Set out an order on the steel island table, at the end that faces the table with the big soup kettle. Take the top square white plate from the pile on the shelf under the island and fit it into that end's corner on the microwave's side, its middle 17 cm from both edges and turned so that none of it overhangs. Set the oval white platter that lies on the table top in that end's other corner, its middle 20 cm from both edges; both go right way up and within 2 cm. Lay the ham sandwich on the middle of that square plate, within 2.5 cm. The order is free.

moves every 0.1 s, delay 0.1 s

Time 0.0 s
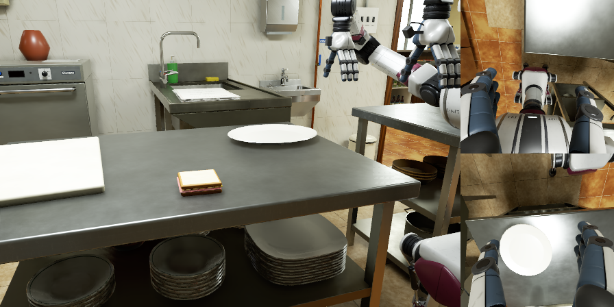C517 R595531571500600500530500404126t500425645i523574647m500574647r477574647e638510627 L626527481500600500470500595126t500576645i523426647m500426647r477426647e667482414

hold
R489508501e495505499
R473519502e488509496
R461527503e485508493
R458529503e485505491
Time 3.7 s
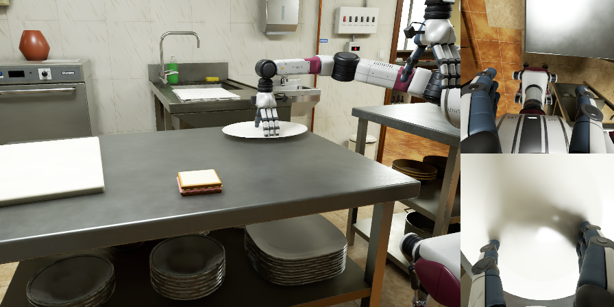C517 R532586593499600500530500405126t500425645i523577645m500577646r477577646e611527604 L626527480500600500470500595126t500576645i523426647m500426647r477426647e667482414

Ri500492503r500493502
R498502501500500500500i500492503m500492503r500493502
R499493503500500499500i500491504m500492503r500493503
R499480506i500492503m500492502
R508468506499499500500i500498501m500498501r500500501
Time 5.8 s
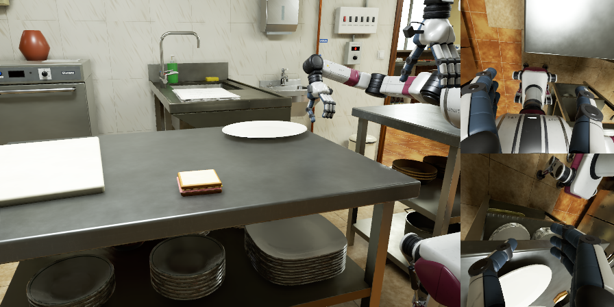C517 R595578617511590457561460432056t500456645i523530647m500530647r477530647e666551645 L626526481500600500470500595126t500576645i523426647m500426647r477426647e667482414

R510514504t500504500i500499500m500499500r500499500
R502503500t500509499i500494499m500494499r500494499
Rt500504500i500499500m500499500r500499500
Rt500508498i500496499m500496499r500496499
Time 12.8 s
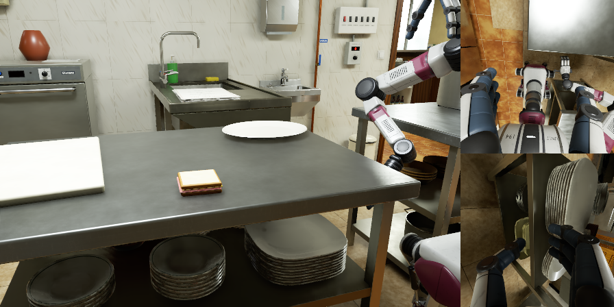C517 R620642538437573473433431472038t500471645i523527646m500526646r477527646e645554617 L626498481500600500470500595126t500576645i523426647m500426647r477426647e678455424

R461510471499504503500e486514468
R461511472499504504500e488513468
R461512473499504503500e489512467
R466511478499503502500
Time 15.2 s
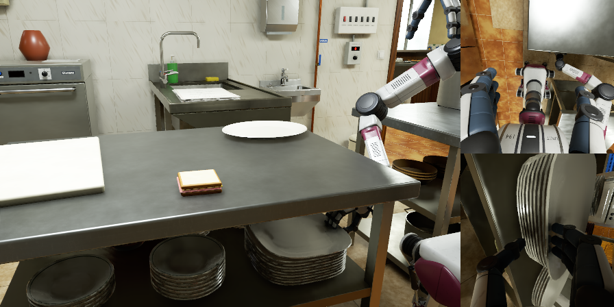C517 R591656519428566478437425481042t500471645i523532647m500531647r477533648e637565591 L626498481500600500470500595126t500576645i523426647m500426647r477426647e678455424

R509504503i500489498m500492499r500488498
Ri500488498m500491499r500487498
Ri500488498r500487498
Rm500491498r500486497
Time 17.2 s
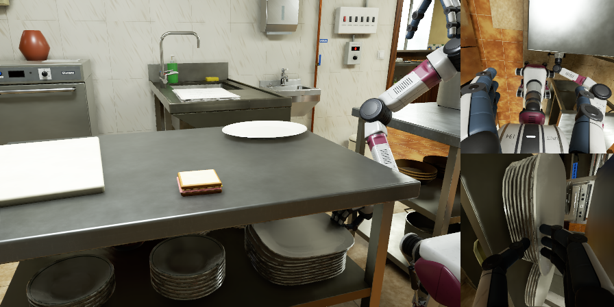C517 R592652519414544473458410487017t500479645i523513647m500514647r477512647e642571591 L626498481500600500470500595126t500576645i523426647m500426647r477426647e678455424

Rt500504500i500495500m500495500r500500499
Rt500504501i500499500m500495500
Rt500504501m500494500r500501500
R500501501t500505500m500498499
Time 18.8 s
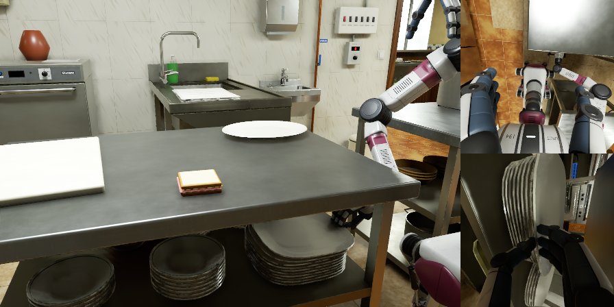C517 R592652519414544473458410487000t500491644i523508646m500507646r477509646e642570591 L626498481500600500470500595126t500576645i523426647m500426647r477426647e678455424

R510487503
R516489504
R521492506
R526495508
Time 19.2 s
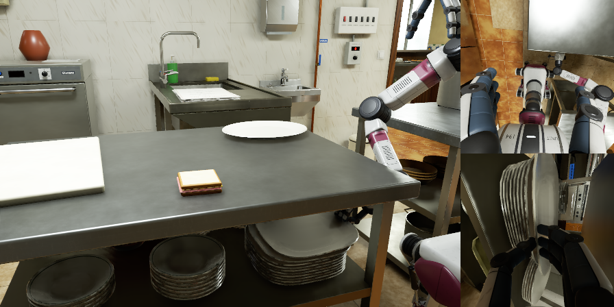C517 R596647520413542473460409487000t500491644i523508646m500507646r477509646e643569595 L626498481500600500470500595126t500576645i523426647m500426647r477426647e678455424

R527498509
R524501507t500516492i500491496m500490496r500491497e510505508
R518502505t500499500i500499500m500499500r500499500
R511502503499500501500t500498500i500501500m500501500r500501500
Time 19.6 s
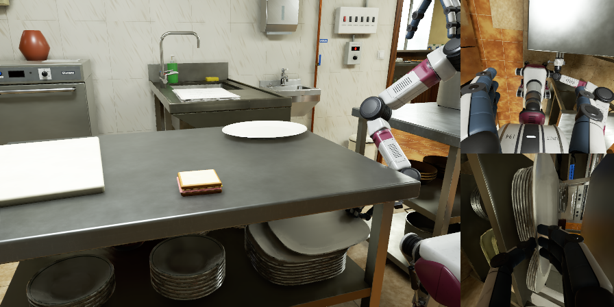C517 R607646524413542473460409487000t500491644i523508647m500507647r477509646e646570599 L626498481500600500470500595126t500576645i523426647m500426647r477426647e678455424

R505502501498500504500t500498500i500502500m500503500r500503500
R502503501498500507500t500497499i500503499m500503499r500504499
R501503500498500508500t500492500i500508499m500509499r500508499
R499502500498500508500t500492500i500509499m500511499r500509499
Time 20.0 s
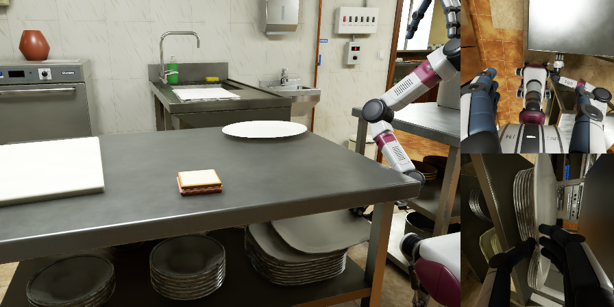C517 R610646524411537472465407489005t500489644i523512647m500511647r477513647e648572599 L626498481500600500470500595126t500576645i523426647m500426647r477426647e678455424

R496502499497500509500t500493501m500509500r500506500
R492504497497500509500i500503500m500503500r500502500
R485507495498500509500
R479508494498500509500i500499500
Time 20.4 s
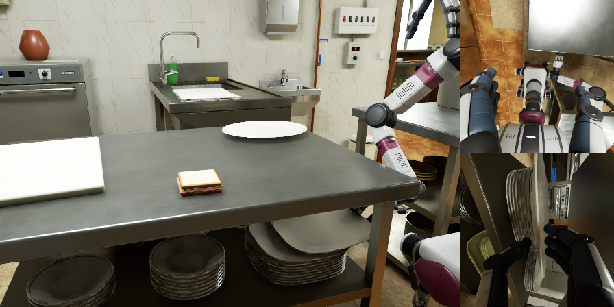C517 R608647524407524471477403493022t500481645i523520646m500520646r477520646e650576595 L626498481500600500470500595126t500576645i523426647m500426647r477426647e678455424

R477509493498500508500t500499500
R478509494498500506500t500505500i500496500m500496500r500497500
R482508495498500505500t500505500e505509484
R488506496i500496500m500496500r500497500
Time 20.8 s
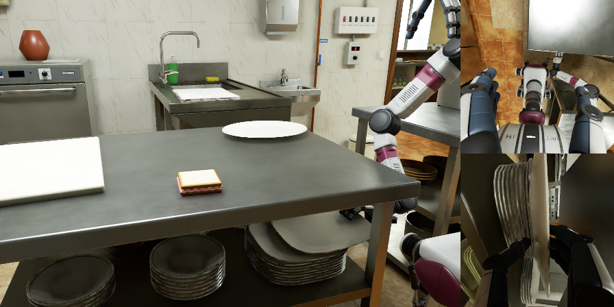C517 R599651521405512470489401496021t500481645i523519646m500519646r477519646e651580586 L626498481500600500470500595126t500576645i523426647m500426647r477426647e678455424

Rt500505500i500496500m500496500r500497500
R499500499500500500500t500505500i500496500m500496500r500497500
Rt500505500i500496500m500496500r500497500
Rt500505500i500496500m500495500r500497501
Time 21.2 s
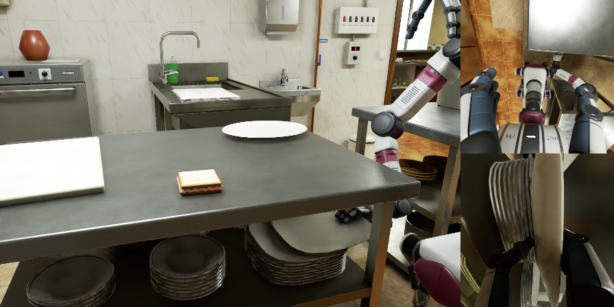C517 R596652520405509470492400497010t500486645i523514646m500514646r477515646e652582583 L626498481500600500470500595126t500576645i523426647m500426647r477426647e678455424

Rt500499500i500496500m500498500r500497501
R500498500499500502500t500499500i500501500m500501500r500496501
R500495501498500506500r500495500
R501490501498500509500m500501500r500494500
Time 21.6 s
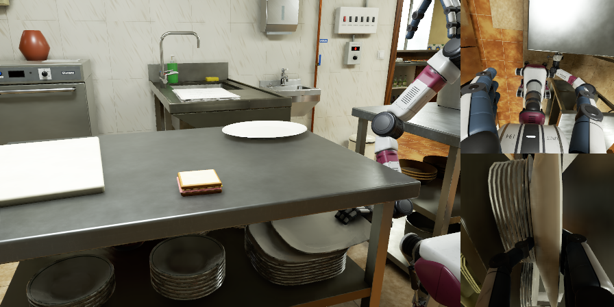C517 R596652520405508470493400498008t500487646i523512647m500512647r477512647e652582583 L626498481500600500470500595126t500576645i523426647m500426647r477426647e678455424

R502482501497500510500t500502499r500494500
R503477501497500510500t500509496i500497499m500496499r500497498
R504475502497501509500t500523489i500490496m500490496r500491495
R503479501498501507500t500535480i500484493m500484493r500487493
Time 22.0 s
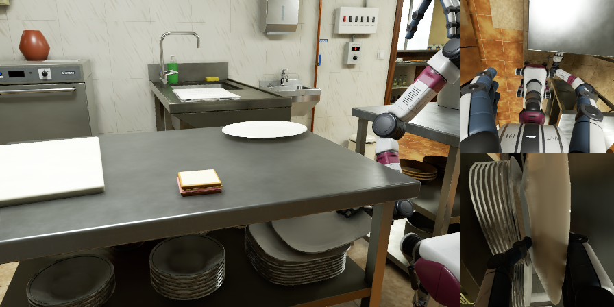C517 R597645520405494470506400502013t500482647i523513646m500513647r477507647e653582582 L626498481500600500470500595126t500576645i523426647m500426647r477426647e678455424

R501488500t500540476i500485493m500484493
R501496500m500490496
Rt500537477i500488495r500489495
hold
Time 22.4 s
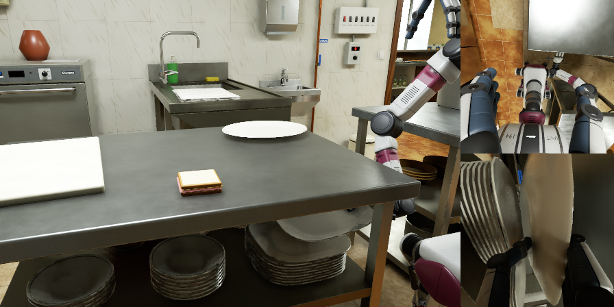C517 R598640521405489471510401503006t500484646i523508644m500507644r477505645e652581584 L626498481500600500470500595126t500576645i523426647m500426647r477426647e678455424

R508497508499497503500m500492497
R523493523498491505500
R535491534498487506500e506491537
R538490537498487506500
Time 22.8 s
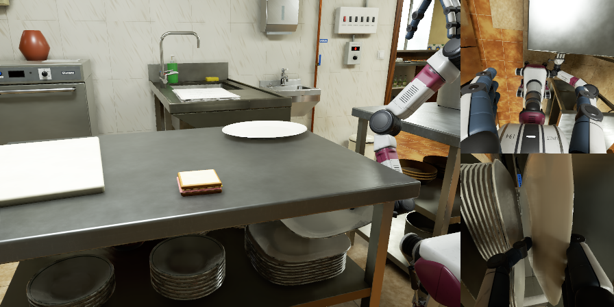C517 R602639525407487465512401505006t500484646i523508645m500507644r477505645e651580589 L625498481500600500470500595126t500576645i523426647m500426647r477426647e678455424

R538490538498486505500
R536489538497485505500
R535490539497485505500 L500500500
R535490539498484504500e508486528
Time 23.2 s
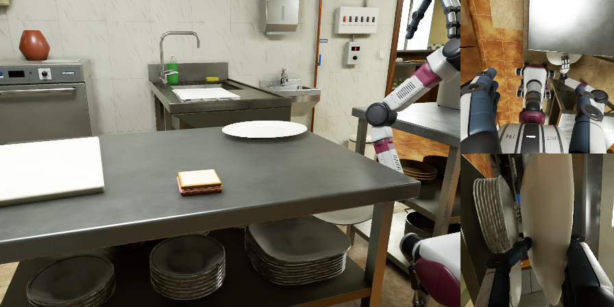C517 R618635541417483447514401509006t500484646i523508645m500507644r477505645e653574604 L625498481500600500470500595126t500576645i523426647m500426647r477426647e678455424

R535490539498483504500
R534490541498482503500
R532490541499482502500
R532490541499482502500
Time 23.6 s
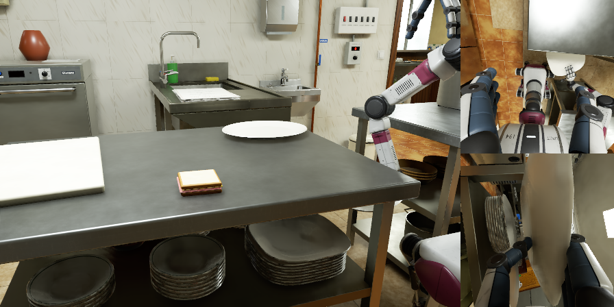C517 R633631558432480429514402514006t500484646i523508645m500507644r477505645e656567616 L625498481500600500470500595126t500576645i523426647m500426647r477426647e678455424

R532488541498482502500t500537476i500487494m500493498r500490495
R531485540498482502500e507486517
R526476536498484502500
R521465530498487501500
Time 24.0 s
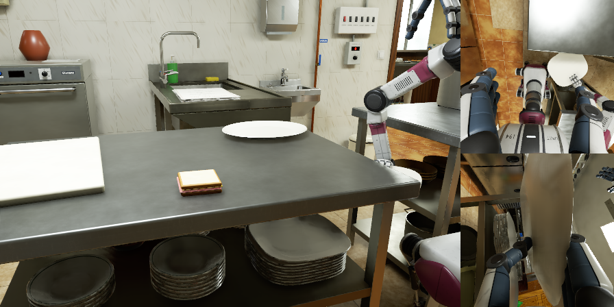C517 R647626575453480414510402517006t500484646i523508644m500507644r477505645e658560624 L625498481500600500470500595126t500576645i523426647m500426647r477426647e678455424

R513455521498492501500
R506449513498496502500
R501446508
R499444505
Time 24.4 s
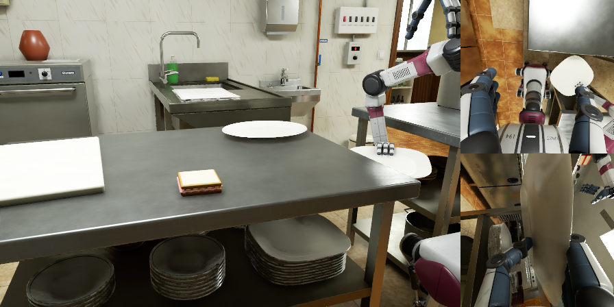C517 R654612584464481409507402518006t500484645i523508644m500508644r477505645e659542636 L625498481500600500470500595126t500576645i523426647m500426647r477426647e678455424

R496445500
R491447493498501501500
R485453484498504501500e550466518 Le500500500
R479460474497506501500
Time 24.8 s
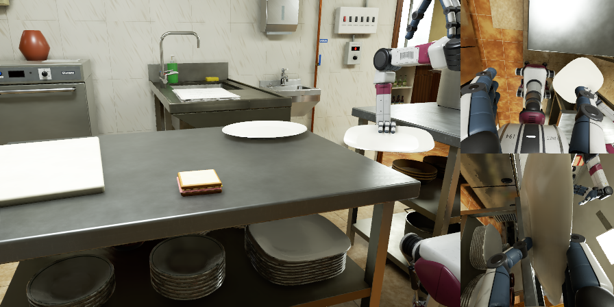C517 R652587584464481409507402517006t500484645i523508644m500508644r477505645e677519649 L625498481500600500470500595126t500576645i523426647m500426647r477426647e678455424

R474470465498507501500
R471479460498510501500
R472488457498512501500
R473495454498514501500
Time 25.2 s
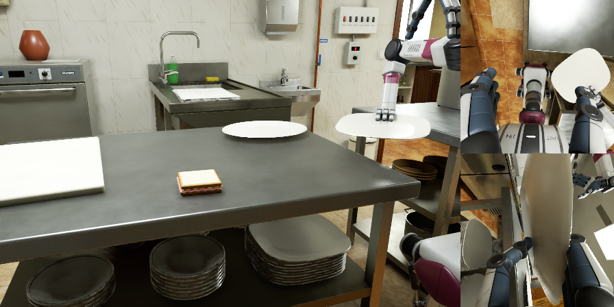C517 R642574571455480413510402517005t500485645i523508644m500508644r477506645e686514651 L625498481500600500470500595126t500576645i523426647m500426647r477426647e678455424

R473500452499515500500
R474502452499515500500
R477503451499515500500
R479505450500516500500
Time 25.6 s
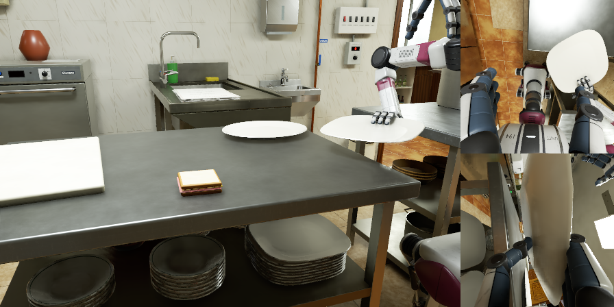C517 R630574551437480425513402515006t500485645i523508644m500508644r477506645e667523645 L625498481500600500470500595126t500576645i523426647m500426647r477426647e678455424

R482506448500517500500
R487507447500518500500e454552441
R491508447500519500500e465556436
R493508448500519499500
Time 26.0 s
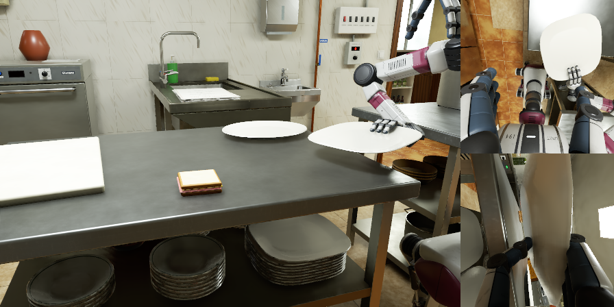C517 R622576530421482442515402510005t500485645i523508644m500508644r477506645e644541624 L625498481500600500470500595126t500576645i523426647m500426647r477426647e678455424

R494510450500518499500t500537476i500487494m500494499r500490496
R494511452500517499500e499548437
R496513464500513499500e512542458
R499514481500507498500m500492498e517529482
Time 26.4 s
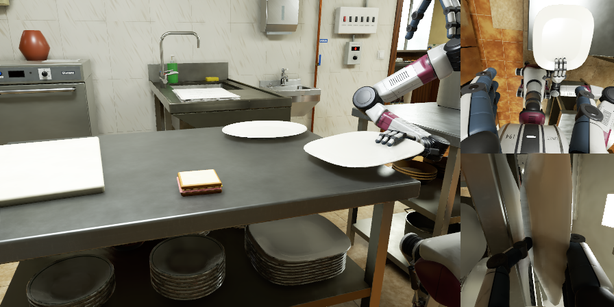C517 R619581510408485465514401505006t500485645i523508644m500508645r477506645e637562596 L625498481500600500470500595126t500576645i523426647m500426647r477426647e678455424

R500515493501502497500e514516497
R500515497501500497500e508508501
R500513499m500492497r500487495
R500507500t500534477i500486493m500491496r500485493
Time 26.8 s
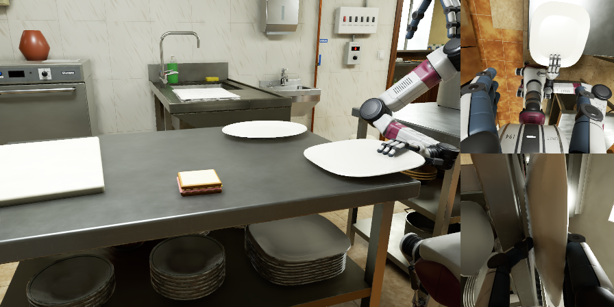C517 R619587506405489471510401503004t500487645i523508644m500508646r477507646e643571592 L626498481500600500470500595126t500576645i523426647m500426647r477426647e678455424

R500502500500500499500
hold
hold
R501499500500500499500t500519491i500492497m500495498r500492497
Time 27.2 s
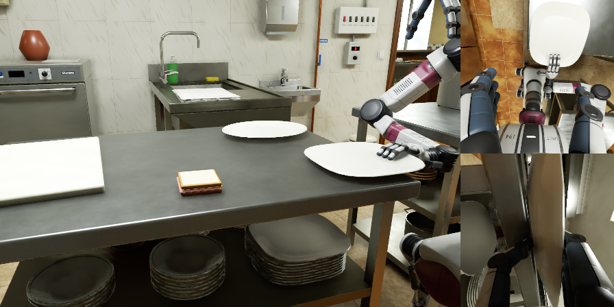C517 R619589505405490471509400503004t500487645i523508644m500508646r477508646e643571592 L625498481500600500470500595126t500576645i523426647m500426647r477426647e678455424

Rt500499500i500499500m500499500r500499500
R502499501t500499500i500501500m500501500r500501500
R503498501501500499500t500498499i500503500m500503500r500503500
R509498503502500494500t500499499i500505500m500505500r500505500
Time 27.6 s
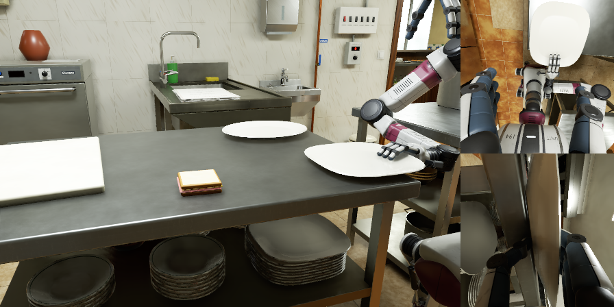C517 R619589505405491471508400503007t500484646i523508644m500509646r477508646e643571592 L625498481500600500470500595126t500576645i523426647m500426647r477426647e678455424

R517497507503500489500t500495499i500510501m500510500r500511500
R527494509504500486500t500493499i500509502m500510501r500511501e509504511
R533492510505500485500t500493499i500508502m500508501r500509500e520511513
R535493511505500485500t500497499e528518513
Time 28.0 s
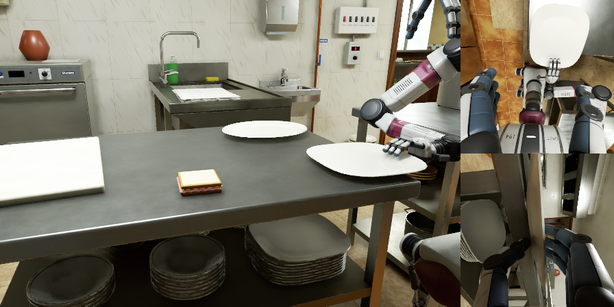C517 R626588508405506471495400499021t500479645i523517645m500517646r477517646e645572595 L626498481500600500470500595126t500576645i523426647m500426647r477426647e678455424

R534496510504500486500t500499500i500503501m500503500r500502500e533520511
R528501508502500493500t500501500e532518510
R520506506m500501500e529513510
R513511504501500497500e523510508
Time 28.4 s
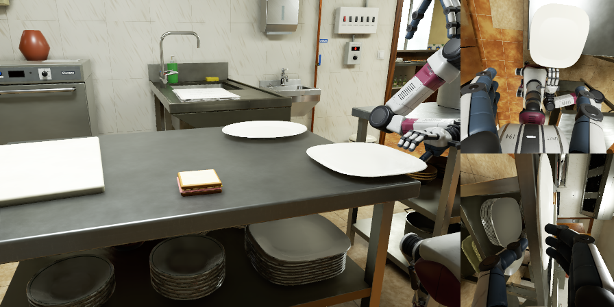C517 R640587512408525471476403493029t500475644i523521647m500522647r477522646e658579600 L625498481500600500470500595126t500576645i523426647m500426647r477426647e678455424

R506511502502500492500e513505504
R499508500503500491500
R493503498503500492500
R488500496502500494500
